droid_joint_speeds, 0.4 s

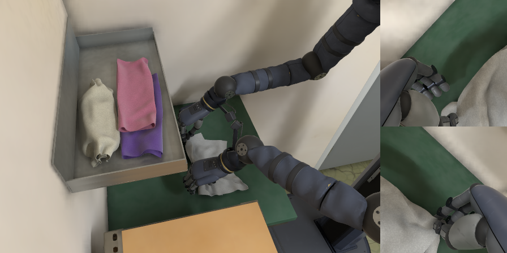R joints 3 18 -2 87 18 -45 0, 548 -313 29, 14 0 -99, 99 2 14, 0, tips 21 49 121, 25 60 127, 5 48 123, -12 48 122, -28 50 109. L joints 49 -2 -86 60 14 -53 67, 560 -119 43, 5 -2 -100, -96 28 -5, 35, tips 15 -22 124, 21 -72 125, 4 -72 125, -12 -73 122, -27 -75 109. Torso joints 917. Camera 713 286 818, -18 -62 -76, -96 28 -1

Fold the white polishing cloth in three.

[0.00, 0.00, 0.00, 0.00, 0.00, 0.00, 0.00, 1.00, 0.000, 0.000, 0.000, 0.000, 0.000, 0.000, 0.000, 0.000, 0.000, 0.000, 0.000, 0.000, 0.000, 0.000, 0.000, -0.03, -0.01, 0.00, -0.06, -0.02, 0.06, 0.00, 0.64, 0.000, 0.000, 0.000, 0.000, 0.000, 0.000, 0.000, 0.000, 0.000, 0.000, 0.000, 0.000, 0.000, 0.000, 0.000, 0.000]
